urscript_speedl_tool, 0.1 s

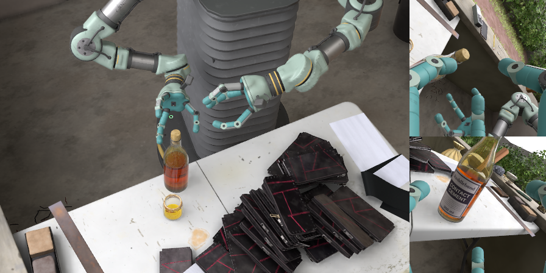R -49 1391 1107, -3 0 -100, -100 0 3, 120, tips 0 -68 147, 59 34 147, -59 34 147. L 59 1196 1013, -91 33 -24, -33 -94 -6, 56, tips 0 36 146, 31 -18 147, -31 -18 147. Camera 1491, 3 79 61, 100 -3 0

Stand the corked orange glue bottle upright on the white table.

speedl(in_tool([0.005, 0.001, -0.007, 0.00, 0.00, 0.00]), a=5) # right
rq_move(39) # right
set_thumb([0.000, 0.000, 0.000]) # right
set_index([0.000, 0.000, 0.000]) # right
set_middle([0.000, 0.000, 0.000]) # right
speedl(in_tool([0.000, 0.000, 0.000, 0.00, 0.00, 0.00]), a=5) # left
rq_move(154) # left
set_thumb([0.000, 0.000, 0.000]) # left
set_index([0.000, 0.000, 0.000]) # left
set_middle([0.000, 0.000, 0.000]) # left
